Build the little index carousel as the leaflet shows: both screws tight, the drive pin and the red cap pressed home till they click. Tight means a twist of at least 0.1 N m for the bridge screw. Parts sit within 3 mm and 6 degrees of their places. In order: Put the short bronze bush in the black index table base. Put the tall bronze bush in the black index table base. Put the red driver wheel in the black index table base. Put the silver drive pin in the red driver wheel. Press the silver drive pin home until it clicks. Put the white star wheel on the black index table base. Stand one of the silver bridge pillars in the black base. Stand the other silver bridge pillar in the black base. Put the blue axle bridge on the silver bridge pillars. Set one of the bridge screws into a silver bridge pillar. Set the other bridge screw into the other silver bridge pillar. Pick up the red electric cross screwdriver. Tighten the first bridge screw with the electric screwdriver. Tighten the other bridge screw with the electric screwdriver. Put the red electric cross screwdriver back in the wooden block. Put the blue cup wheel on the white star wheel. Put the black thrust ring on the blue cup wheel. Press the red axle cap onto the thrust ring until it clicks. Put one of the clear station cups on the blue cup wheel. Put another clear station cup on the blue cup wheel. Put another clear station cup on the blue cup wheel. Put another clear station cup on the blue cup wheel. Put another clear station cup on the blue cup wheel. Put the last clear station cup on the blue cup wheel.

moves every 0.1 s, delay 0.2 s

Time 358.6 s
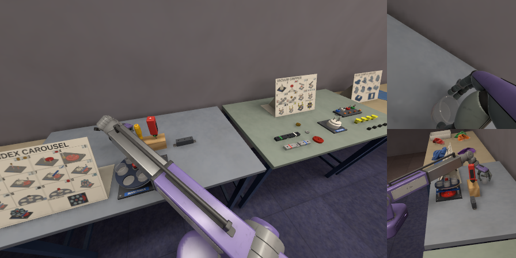C542 R387655400500600499503501600055t515514622i523584623m506583623r491531577l482532569e410607357

Rt500504500m500495500
Rt500503500m500495500
Rt500502500i500498500m500495500
Ri500498500m500495500
Rt500502500m500495500
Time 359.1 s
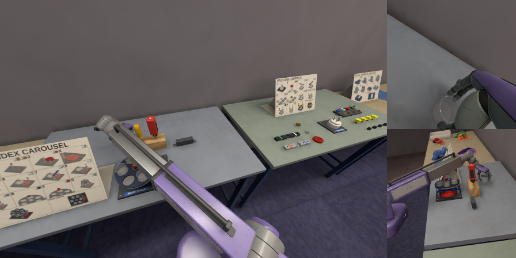C542 R387655400500600499503501600048t515516622i523581623m506577623r491531578l482533570e410607357

Rt500497500i500498500m500501500
Ri500498500m500501500
hold
Ri500497500
Ri500494500
Ri500493500
Ri500492500
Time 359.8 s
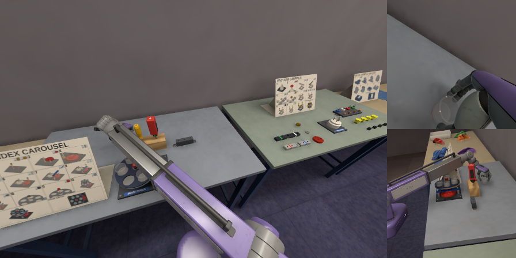C542 R387655400500600499503501600048t515514622i523577623m506576623r491531578l482533570e410607357

Ri500492500
Rt500505499i500497499m500498499r500500499
Rt501509499i500497499m500496499r500499496l501499497
Rl501499496
Ri499493499m500497500r500499496
